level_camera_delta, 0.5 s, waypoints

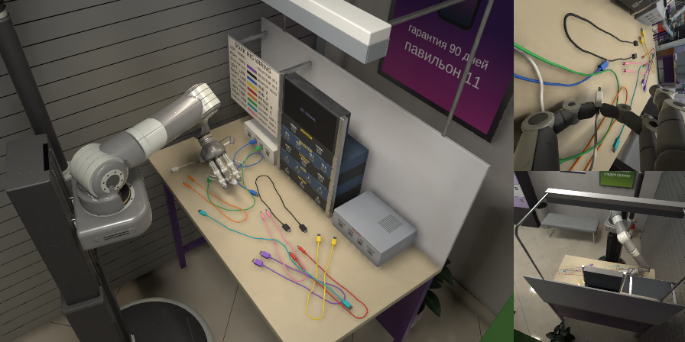R -114 1295 1314, 50 65 -58, 11 -71 -70, 5, tips 0 -17 158, 30 94 177, 0 11 160, -30 94 177. Camera 1338, 0 69 73, 100 0 0

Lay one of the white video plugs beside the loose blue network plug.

R500500500500500500505t500497500i500500500m500503500r500499500
